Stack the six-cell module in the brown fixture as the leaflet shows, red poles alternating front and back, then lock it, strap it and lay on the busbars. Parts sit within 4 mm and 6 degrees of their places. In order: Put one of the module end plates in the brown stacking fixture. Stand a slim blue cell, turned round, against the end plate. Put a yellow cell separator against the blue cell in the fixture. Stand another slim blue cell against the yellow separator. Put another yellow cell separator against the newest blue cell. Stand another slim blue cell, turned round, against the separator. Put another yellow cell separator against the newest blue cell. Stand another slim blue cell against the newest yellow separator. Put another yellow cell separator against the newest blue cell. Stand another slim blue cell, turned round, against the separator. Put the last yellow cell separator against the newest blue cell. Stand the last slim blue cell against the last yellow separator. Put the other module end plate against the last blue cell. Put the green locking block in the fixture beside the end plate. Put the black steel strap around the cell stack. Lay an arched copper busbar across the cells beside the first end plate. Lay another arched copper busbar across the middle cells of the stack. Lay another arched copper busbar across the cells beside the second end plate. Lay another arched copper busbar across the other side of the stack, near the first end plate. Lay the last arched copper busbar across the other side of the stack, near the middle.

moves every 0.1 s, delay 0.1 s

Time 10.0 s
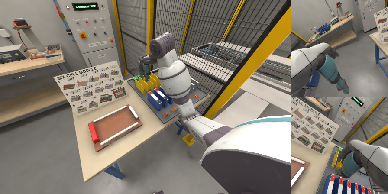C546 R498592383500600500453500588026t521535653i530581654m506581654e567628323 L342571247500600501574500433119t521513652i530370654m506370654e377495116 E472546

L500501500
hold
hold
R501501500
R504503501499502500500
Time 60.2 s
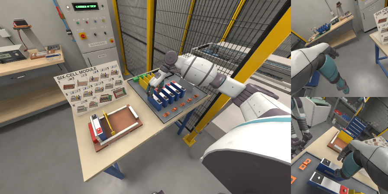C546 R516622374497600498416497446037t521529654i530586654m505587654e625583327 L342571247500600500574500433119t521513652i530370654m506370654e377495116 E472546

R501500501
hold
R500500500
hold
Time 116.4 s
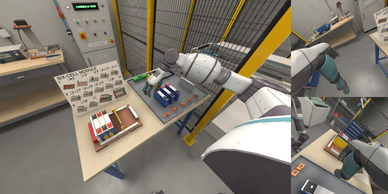C546 R513616371491600500417492445037t522529653i530587654m505587654e628575328 L342571247500600500574500433119t521513652i530370654m506370654e377495116 E472546

R534511523498500496500
R531510521499500496500
R525509516499500496500
R516506511
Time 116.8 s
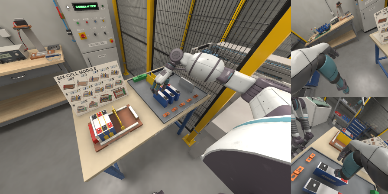C546 R526621380495600498417495445037t522529653i530587654m505587654e630574326 L342571247500600500574500433119t521513652i530370654m506370654e377495116 E472546

R508504506500500498500
R503501503
hold
hold
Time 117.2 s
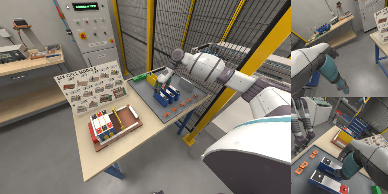C546 R529622382497600498417496445037t522529653i530587654m505587654e631573326 L342571247500600500574500433119t521513652i530370654m506370654e377495116 E472546

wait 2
R500504500
R500509500500501500500
R500516500e501501499
R500519500
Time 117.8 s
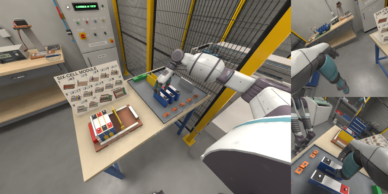C546 R529624382498600498416497445037t522529653i530587654m505587654e631574326 L342571247500600500574500433119t521513652i530370654m506370654e377495116 E472546

R501518500
R500513500
hold
hold
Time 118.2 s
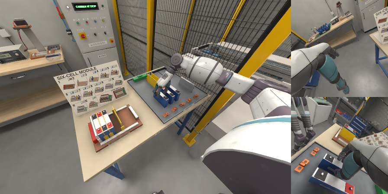C546 R530630382498600498416497446037t522529653i530587654m505587654e631575325 L342571247500600500574500433119t521513652i530370654m506370654e377495116 E472546

R500500500
hold
hold
hold
Ri500499500m501498500
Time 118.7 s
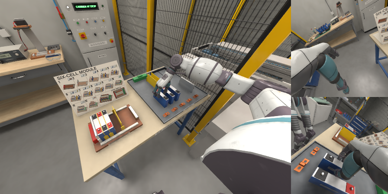C546 R530631382498600498416497446037t522529653i530587654m505587654e631575325 L342571247500600500574500433119t521513652i530370654m506370654e377495116 E472546

Rt500504500i500496500m501495500
Ri500496500m500495500
Ri500496500m500495500
Rt500503500i500496500m500495500
Ri500496500m500495500
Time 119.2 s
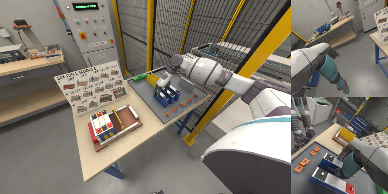C546 R530631382498600498416497446029t522533653i530582654m506582654e631575325 L342571247500600500574500433119t521513652i530370654m506370654e377495116 E472546

Rt500503500i500495500m499500500
Rt500499500i501500500m500499499
Rt500508498i500495498m500496498
Rt501518495i500488496m501492497
R500499500t502526492i499484495m501490497
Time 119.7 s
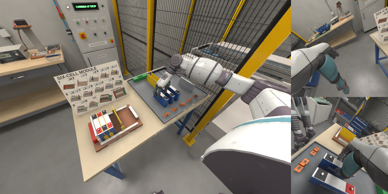C546 R530631382498600498416497446023t522535653i530579654m506579654e631575325 L342571247500600500574500433119t521513652i530370654m506370654e377495116 E472546

R499495499
R496490497i499484495
R486483491499500502500
R475478484498500503500
R465479477497500505500m500491496
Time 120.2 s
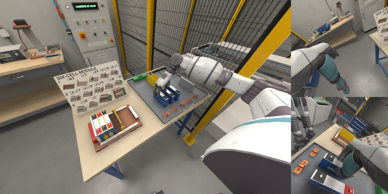C546 R527628381497600497416496446021t522536653i529578654m506578655e630575325 L342571247500600500574500433119t521513652i530370654m506370654e377495116 E472546

R460478474497500505500
R458481472496500506500e489508506
R457484472496500507500e487510507
R456488471496500507500e485513507
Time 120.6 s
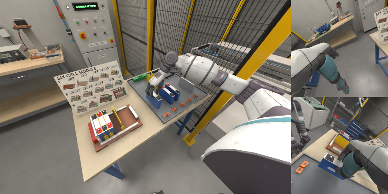C546 R512620371491599493417488446021t522536653i529578654m506578654e626578328 L342571247500600500574500433119t521513652i530370654m506370654e377495116 E472546

R454489470496500507500e482516507
R453488470496500507500e480516507
R453490470495500507500e478518507
R454495471495500507500e477520506
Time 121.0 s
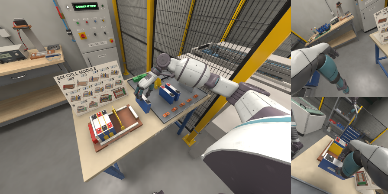C546 R493616359482598488418478447021t522536653i529578654m506578654e619584331 L342571247500600500574500433119t521513652i530370654m506370654e377495116 E472546

R457499472496500507500e478521504
R462504475497500506500e480521502
R468509478497500506500e482520500
R477510485497500504500e487515499
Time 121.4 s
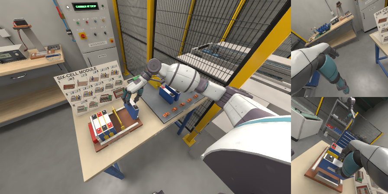C546 R475616348474595482420469448021t522536653i529578654m506578654e610592333 L342571247500600500574500433119t521513652i530370654m506370654e377495116 E472546

R485507490498500503500e492510498
R493503496e497505499
hold
hold
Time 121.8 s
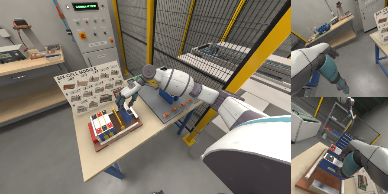C546 R468620343471593480421465449021t522536653i529578654m506578654e605597333 L342571247500600500574500433119t521513652i530370654m506370654e377495116 E472546

hold
hold
hold
hold
R498499498500500501500
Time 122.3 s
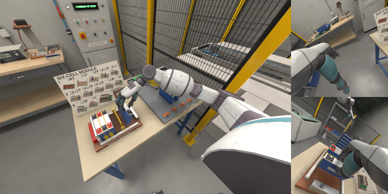C546 R468620343471593480421464449021t522536653i529577654m506578654e605597333 L342571247500600500574500433119t521513652i530370654m506370654e377495116 E472546

R495502496500499502500
R493506494
R493509494501500502500
R494510495
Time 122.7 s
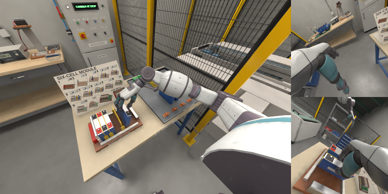C546 R466622341469593480422463449021t522536653i529577654m506578654e604599332 L342571247500600500574500433119t521513652i530370654m506370654e377495116 E472546

R494508496500500501500
R493504495
R491502494
R490500493
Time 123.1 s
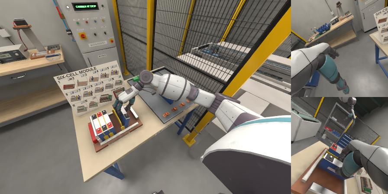C546 R463626339469593480423463449021t522536653i529577654m506578654e603601332 L342571247500600500574500433119t521513652i530370654m506370654e377495116 E472546

R490498493
R489497492
R489498492
R489498492
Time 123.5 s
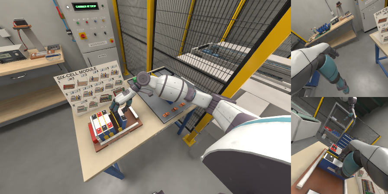C546 R458626337469593480423463449021t522536653i529577654m506578654e599603332 L342571247500600500574500433119t521513652i530370654m506370654e377495116 E472546

R490498493
R492498494
R494499495
R497499497
